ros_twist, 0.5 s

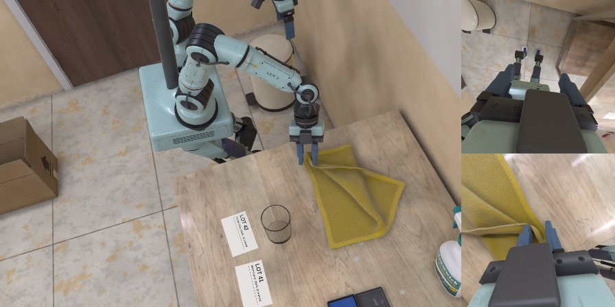R 208 -513 41, -16 -38 -91, -92 39 0, 30. L 292 -58 167, 0 0 -100, 0 -100 0, 94. Camera 19 -1342 1267, -2 61 -79, 95 -23 -19

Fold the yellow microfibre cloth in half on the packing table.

right_twist: {linear: {x: 0.031, y: -0.030, z: 0.059}, angular: {x: -0.04, y: -0.02, z: 0.30}}
right_gripper: {position: 0.030}
left_twist: {linear: {x: 0.000, y: 0.000, z: 0.000}, angular: {x: 0.00, y: 0.00, z: 0.00}}
left_gripper: {position: 0.094}
